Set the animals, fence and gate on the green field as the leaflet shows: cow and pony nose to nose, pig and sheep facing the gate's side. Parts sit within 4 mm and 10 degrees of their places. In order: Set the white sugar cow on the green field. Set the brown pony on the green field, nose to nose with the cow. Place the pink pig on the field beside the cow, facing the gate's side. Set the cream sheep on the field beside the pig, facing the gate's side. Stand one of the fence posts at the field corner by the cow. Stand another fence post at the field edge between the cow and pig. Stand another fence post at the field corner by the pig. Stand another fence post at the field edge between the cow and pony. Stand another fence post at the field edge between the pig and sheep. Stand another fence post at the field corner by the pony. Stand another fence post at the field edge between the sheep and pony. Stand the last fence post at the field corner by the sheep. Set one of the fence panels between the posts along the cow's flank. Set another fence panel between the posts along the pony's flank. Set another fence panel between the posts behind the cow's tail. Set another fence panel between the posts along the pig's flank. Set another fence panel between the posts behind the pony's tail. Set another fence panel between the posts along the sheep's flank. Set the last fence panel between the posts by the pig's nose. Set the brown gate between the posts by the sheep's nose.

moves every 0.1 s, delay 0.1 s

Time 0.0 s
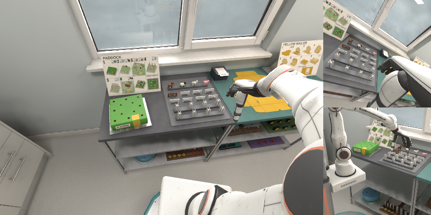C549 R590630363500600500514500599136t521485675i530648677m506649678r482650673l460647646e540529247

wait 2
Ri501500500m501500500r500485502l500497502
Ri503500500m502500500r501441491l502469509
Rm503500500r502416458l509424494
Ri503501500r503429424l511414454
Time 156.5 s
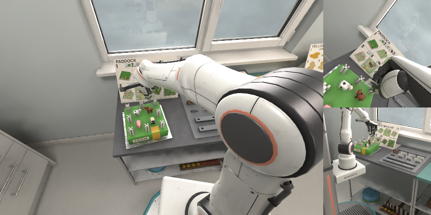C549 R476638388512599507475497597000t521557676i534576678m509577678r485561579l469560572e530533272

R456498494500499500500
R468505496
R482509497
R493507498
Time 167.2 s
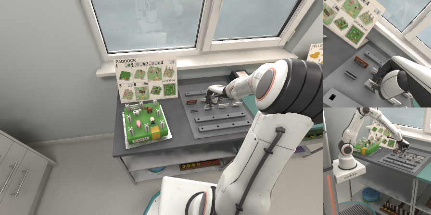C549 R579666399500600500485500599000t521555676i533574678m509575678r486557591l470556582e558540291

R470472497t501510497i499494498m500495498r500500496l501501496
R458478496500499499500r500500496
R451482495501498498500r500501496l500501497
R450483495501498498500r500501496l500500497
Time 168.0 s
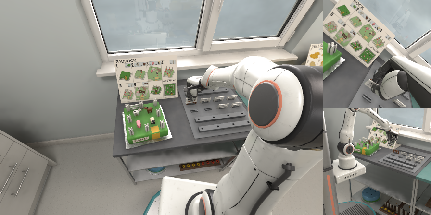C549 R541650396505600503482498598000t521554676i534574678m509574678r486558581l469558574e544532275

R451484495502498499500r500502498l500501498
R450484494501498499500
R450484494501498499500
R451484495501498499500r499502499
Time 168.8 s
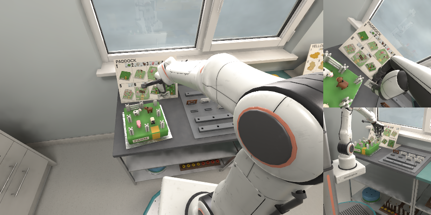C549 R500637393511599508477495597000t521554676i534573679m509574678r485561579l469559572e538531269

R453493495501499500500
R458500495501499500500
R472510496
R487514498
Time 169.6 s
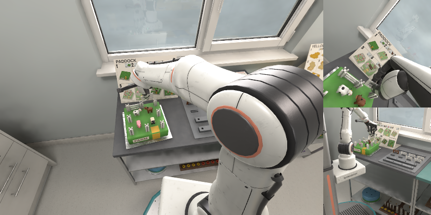C549 R479639391512599509475494597000t521554676i534573679m509574678r485561579l469559572e531533273

hold
hold
R502499500
hold
hold
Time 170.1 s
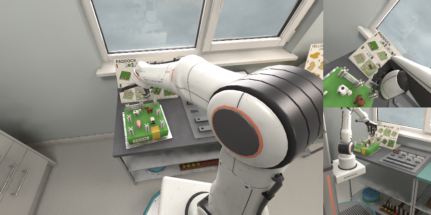C549 R479639391512599509475494597000t521554676i534573679m509574678r485561579l469559572e531533273

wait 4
R501502500502501502500
R501506501503502503500
R502508500502501502500
R501508499
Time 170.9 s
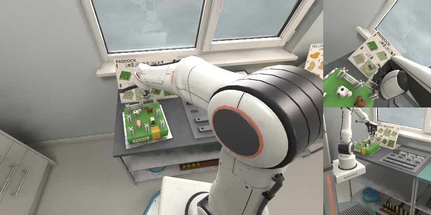C549 R479641392510599512477491597000t521554676i534573679m509574678r485561579l469559572e531533274

R499506498
R498504498
R499503498
R500504499500500501500
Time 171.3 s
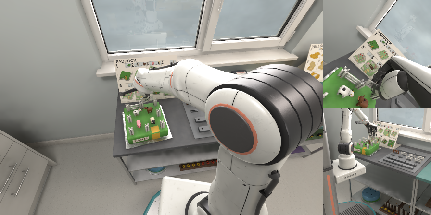C549 R479644392510599512477491597000t521554676i534573679m509574678r485561579l469559572e530533275

R502506500499500503500
R505508500499500505500
R506511500498500508500
R507513501498500510500
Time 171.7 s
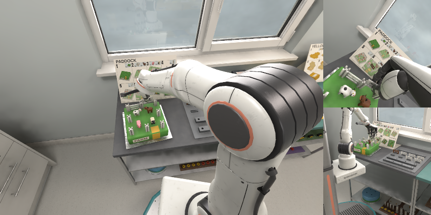C549 R479648392504599510477491597000t521554676i534573679m509574678r485561579l469559572e531533276

R506515501499500507500
R503515499499500503500
R501511499i498494497
R501506499
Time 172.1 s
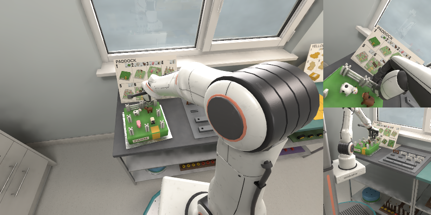C549 R480654392496600508478491597000t521554676i534573679m509574678r485561579l469559572e531534279

R501502499
R501500499
hold
hold
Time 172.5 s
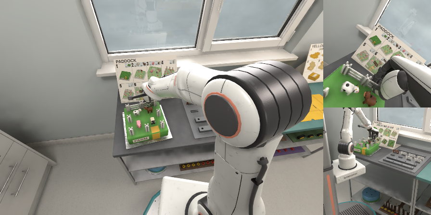C549 R480656392496600508478491597000t521554676i533573678m509574678r485561579l469559572e530535280

Rt501505499i499497499m500498499
R501498499t501500500i500499500m500499500
R501497499t500499500i500501500m500501500
R501495499t500499500i500502500m500502500
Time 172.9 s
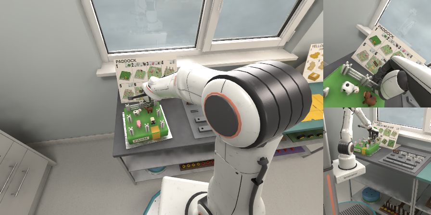C549 R480655392496600508478491597000t522553677i534574678m509575678r485561579l469559572e531534279

R501487500t500498500i500503500m500503500
R502478500t500497500i500503500m500503500
R504466500500501500500t500495500i500507500m500507500r500498505l501498505
R509458501t500497500
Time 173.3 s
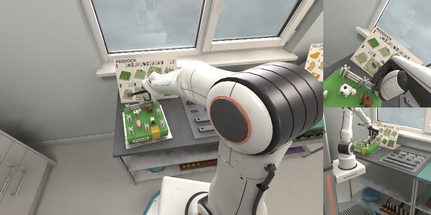C549 R480649392496600508478491597006t521550677i534577678m509578678r485561579l469559572e532534277

R523464505t500499500i500505500r500497510l501497508
R538478508t500501500l500499505
R546494511499501500500r500500505l500500504
R548506512498501499500t500501500r500500503l501500502
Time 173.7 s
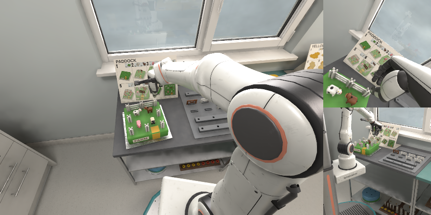C549 R492636395496600508479491597013t521549677i534583678m509583678r486558589l469556580e537531270

R549514512498501499500r500500503l501500502
R549514512499502499500l501500502
R550514511499502498500r500499502l500500502
R549514511
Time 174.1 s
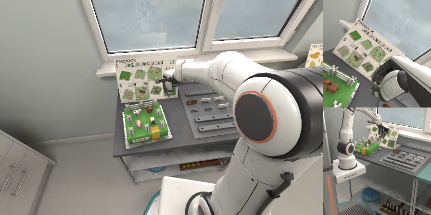C549 R513642400497600505481494598013t521549677i534583678m509583678r486558593l470556583e540532274

R549514511499501499500l501499501
R550514511499501499500
R549514511499501498500
R549514511499502498500
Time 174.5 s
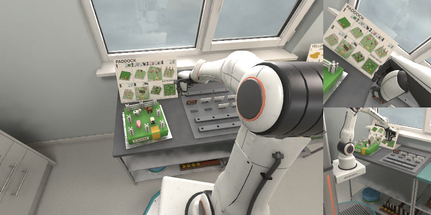C549 R534648406497600503482497598013t521549677i534583678m509584678r486557594l470555584e543534281

R548514511
R548514510499501499500
R548514510499502498500
R548514511
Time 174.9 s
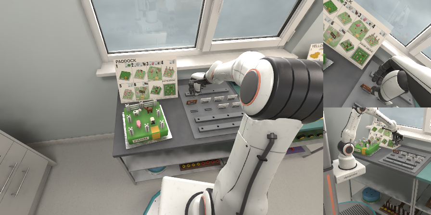C549 R555655411499600501483499599013t521549677i534583678m509584678r486557594l470555584e549538290

R546514511500501499500
R542514510
R532513507500501499500
R521511504
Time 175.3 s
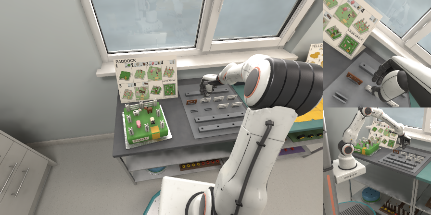C549 R575662416499600500485500599013t521549677i534583678m509584678r486557594l470555584e557544299

R510506501
hold
R500499499
hold
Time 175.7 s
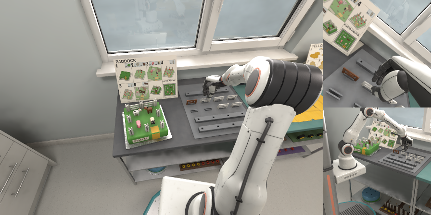C549 R579664417500600500485500599013t521549677i534583678m509584678r486557594l470555584e560546301

hold
hold
R498499499
hold
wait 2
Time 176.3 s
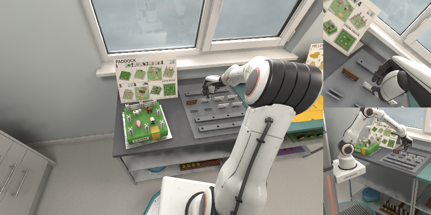C549 R578664417500600500485500599013t521549677i534583678m509584678r486557594l470555584e560546301

Rt500495500i500506500m500506500
Rt500490500i500511500m500510500
hold
Ri500505500
hold
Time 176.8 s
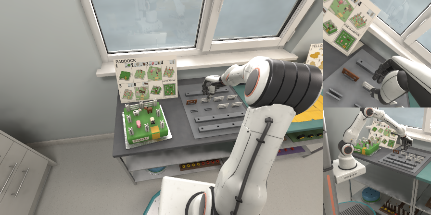C549 R578664417500600500485500599030t521541677i534592678m509592678r486557594l470555584e560546301

hold
hold
hold
R500508499t500505500i500495500m500494500
R500517500500499500500
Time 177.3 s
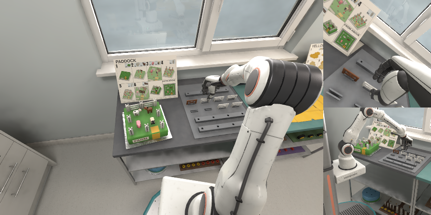C549 R578666417500600500485500599031t521540677i534592678m509592678r486557594l470555584e560546302

R500521500t500505500i500495500m500494500
R501516500t500504500i500495500m500494500
R500509498t500504500i500495500m500494500
Rt500504500i500495500m500494500
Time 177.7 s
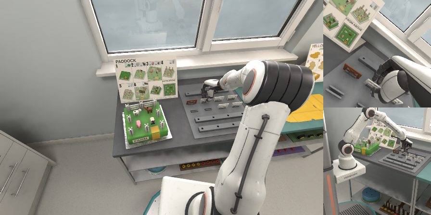C549 R578673417500600499484501599018t521546677i534586678m509585678r486557594l470555584e561549305

Rt500504500i500495500m500494500
Rt500504500i500495500m500494500
Rt500504500i500495500m500494500
Rt500504500i500495500m500495500
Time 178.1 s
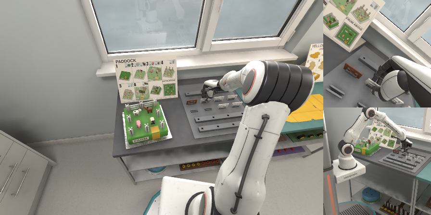C549 R578673417500600500484500599005t522551677i534579678m509576678r486557594l470555584e561549305

Rt500504500i500494500
Rt499500500i500497500
R500498499t500504499i499499499m499497498
R500492499t500508497i499498498m499495497r500501496l500501497
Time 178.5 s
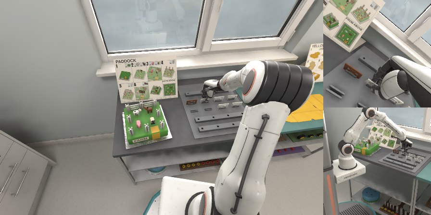C549 R578673417500600500484500599001t521552677i534575678m509575679r486557594l470555584e561549305

R500482499t501511496m499494496r500500496l501500496
R499469499t501509497i499497499m500494497r500500496l501501496
R496460498500501500500i499496499r500500496l501501496
R488455495500504500500r500501496
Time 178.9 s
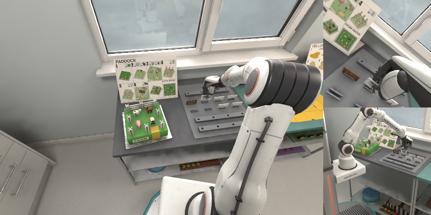C549 R577661417500600500485500599000t522555676i533576678m509573678r486557589l470556579e559545300

R479456492500507499500r500501496l500501497
R472467490501509499500r500501496l500501497
R468480489500510499500
R467488488500510499500m499495498r500501496l500501497
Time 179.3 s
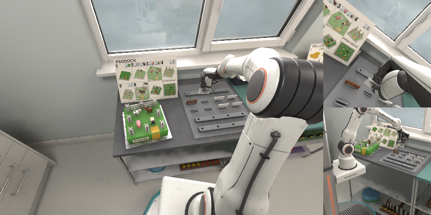C549 R567647413501600501498499600000t522555676i533575678m510573678r486558584l470558576e551537288

R469492489500510499500
R471495489500510499500
R472496490500510499500r499502498l500501498
R471496490500510499500
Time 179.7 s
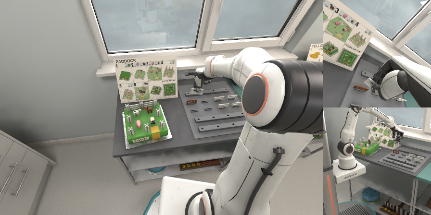C549 R554644408503600502514498599000t522555676i533575678m509573678r486559581l469559573e545534281

R470497489499511499500
R469497488499512499500
R464496487500513499500
R459495485500515498500
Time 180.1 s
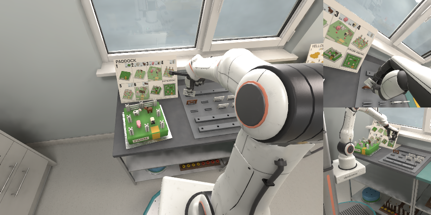C549 R540643404505600501532497595000t522555676i533575678m509573678r486560580l469560572e540533278

R457495484500516498500
R456495484499516498500
R456496484499516498500
R456496485499517499500
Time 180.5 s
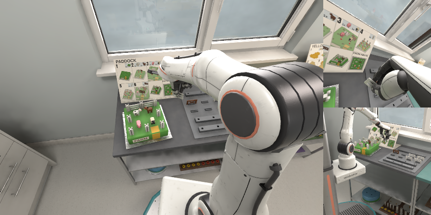C549 R523641398508600501552495585000t522555676i533575678m509573678r486560580l469560572e536533277

R456497484498517499500
R457496484497516499500
R456496484497516499500
R456497484498516499500
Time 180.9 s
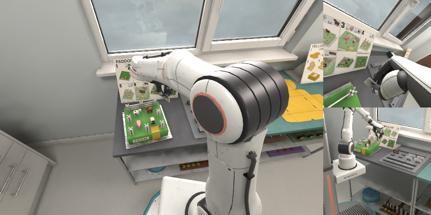C549 R504639392510599499572494569000t522555676i533575678m509573678r486560580l469560572e527536282

R457497484498516499500
R457497484497516499500
R457497484497517499500
R456497484497517499500
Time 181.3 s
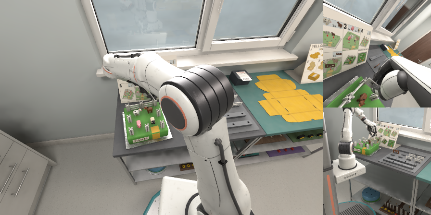C549 R485637385512599496587492549000t522555676i533575678m509573678r486560580l469560572e515542289

R454497483497515499500
R452497482497513500500t499508498r500501499
R452500482497511500500
R456504483497508500500
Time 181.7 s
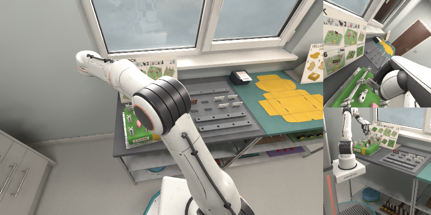C549 R465635378512599492595491529000t521555676i533575678m509573678r486560579l469560572e500554296

R469510487498504501500
R482512492
R493507496
hold
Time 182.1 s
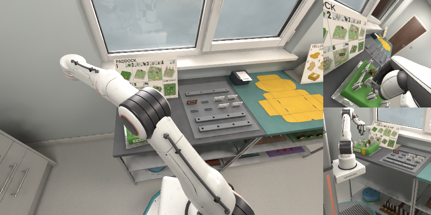C549 R452639374512599490597491524000t521555676i533575678m509573678r486561579l469560572e490565299

R501499499499500501500
hold
R501500499
hold
hold
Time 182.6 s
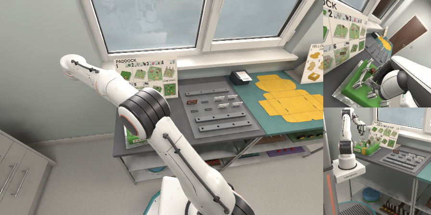C549 R452639373512599489597491524000t521555676i533575678m509573678r486561579l469560572e490565299

R502499499
hold
R502499499
hold
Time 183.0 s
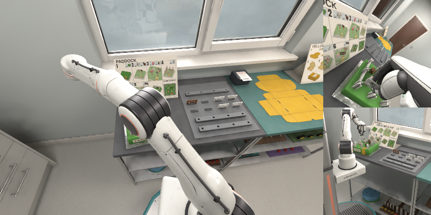C549 R453639373511599489597492524000t521555676i533575678m509573678r486561579l469560572e491564299

hold
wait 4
R500502500499495500500
R499506500498491500500
R500507499498493501500
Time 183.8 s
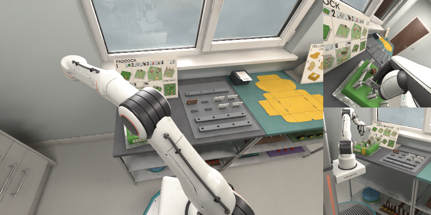C549 R453640374512599488595492529000t521555676i533575678m509573678r486561579l469560572e491564299

R501507499
R501505501
R500504502
R500504501
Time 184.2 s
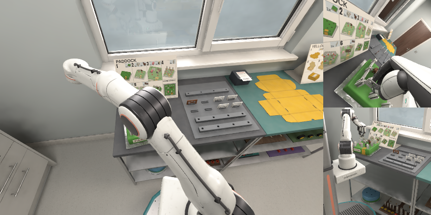C549 R452643374512598487594493533000t521555676i533575678m509573678r486561579l469560572e491564299

R501504500501500500500
R501505498503500501500
R501507496505500501500
R502510494508500502500
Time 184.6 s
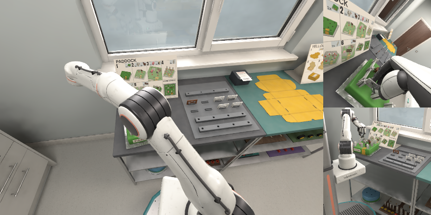C549 R452646374512599490594492533000t521555676i533575678m509573678r486561579l469560572e491564298

R502514492510500503500
R502515494507500502500
R502514497503500501500
R501511499
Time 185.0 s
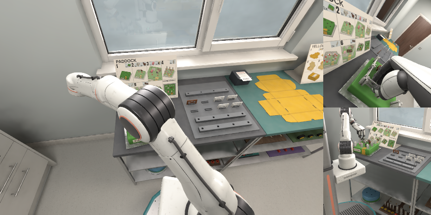C549 R453653373509600501594491532000t521555676i533575678m509573678r486561579l469560572e493559294

R501506499
R501502499
R501501499
R501500499
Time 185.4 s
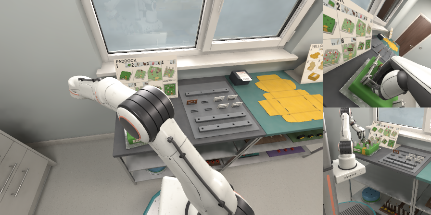C549 R453656373509600501594491532000t521555676i533575678m509573678r486561579l469560572e492559294

hold
hold
R500499499t500504499i500499500m500497499
R500498499t500501500i500501500m500500501
R500498499t500499500m500501500
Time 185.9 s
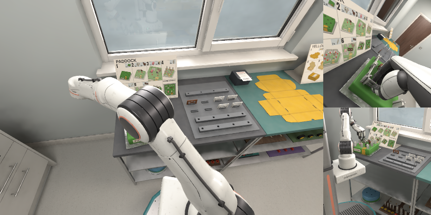C549 R452655373509600501594491532000t521554676i533576678m509574678r486561579l469560572e492559294

R500496499t500498500i500502500m500502500
R501487499t500498500i500502500m500502499
R503477499t500497500i500503500m500503500
R511469502t500497500i500503500m500503500
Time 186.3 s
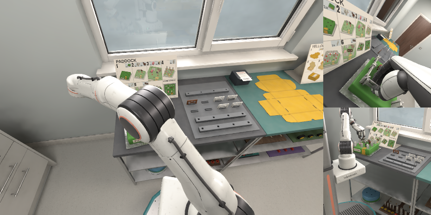C549 R452652373509600501594491532004t521552677i533578678m509576678r486561579l469560572e493559294

R521466506500499500500t500498500i500503500m500503500r500499501l500499501
R535478510500496500500t500501500m500505499r500499505l501498505
R546493513500493500500t500501500i500502500r500498505l500498504
R551502515500491500500m500503500r500498510l501498508
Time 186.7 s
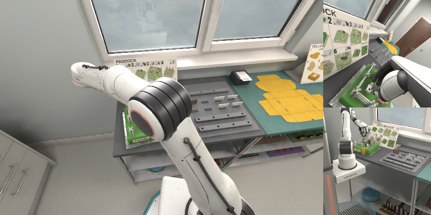C549 R464641377508600501593492536009t521550677i533581678m509581678r486559582l469558575e500551291

R551504515500489501500l500499505
R551505514500486501500r500500505l501500504
R551505514500485500500r500500503l501500502
R551505514501485500500r500500503l501500502
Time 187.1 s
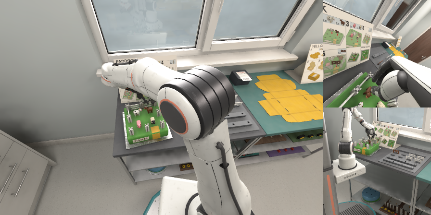C549 R488644384506600501583494556011t521551677i533582678m509583678r486558591l469557581e517540285

R551505515501484500500l500500502
R551505514501484501500l500499502
R551506514501484501500
R551506514501485500500l501499501
